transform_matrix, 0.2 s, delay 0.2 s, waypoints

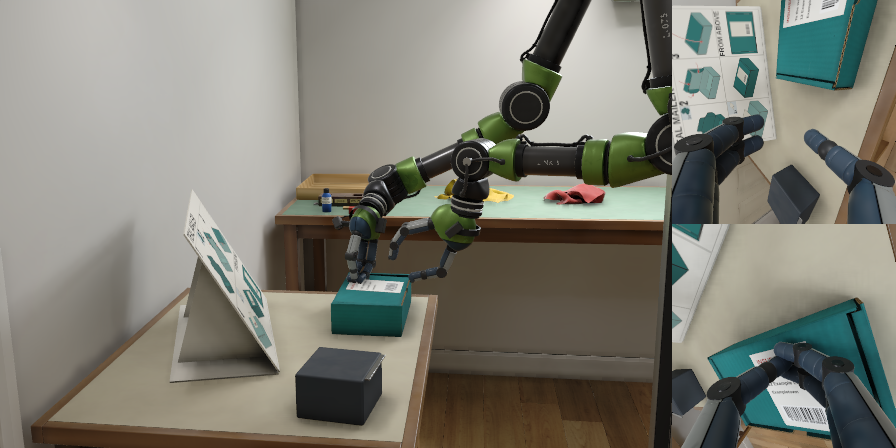R 574 -51 78, 15 40 -90, -32 -85 -43, 0, tips 0 -1 142, 12 -1 144, -12 2 144. L 449 137 163, 77 -1 -64, -64 0 -77, 40, tips 0 29 146, 12 -28 146, -12 -28 146. Base. Camera 322 1608 583, 17 -96 -23, -99 -17 -2
right matrix: 0.936 -0.317 0.151 0.574 -0.351 -0.847 0.399 -0.051 0.002 -0.427 -0.904 0.078; gripper: 0.000; thumb: 0.000 -0.001 0.142; index: 0.012 -0.001 0.144; middle: -0.012 0.002 0.144
left matrix: -0.009 -0.640 0.768 0.449 -1.000 0.004 -0.008 0.137 0.002 -0.768 -0.640 0.163; gripper: 0.040; thumb: 0.000 0.029 0.146; index: 0.012 -0.028 0.146; middle: -0.012 -0.028 0.146
base: 0.000 0.000 0.000

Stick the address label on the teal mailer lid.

right matrix: 0.937 -0.317 0.144 0.556 -0.349 -0.848 0.399 -0.056 -0.004 -0.425 -0.905 0.073; thumb: 0.000 0.018 0.130; index: 0.012 -0.015 0.136; middle: -0.012 -0.011 0.137
left matrix: -0.009 -0.640 0.768 0.449 -1.000 0.004 -0.008 0.136 0.002 -0.768 -0.640 0.163; thumb: 0.000 0.028 0.145; index: 0.012 -0.027 0.146; middle: -0.012 -0.027 0.146
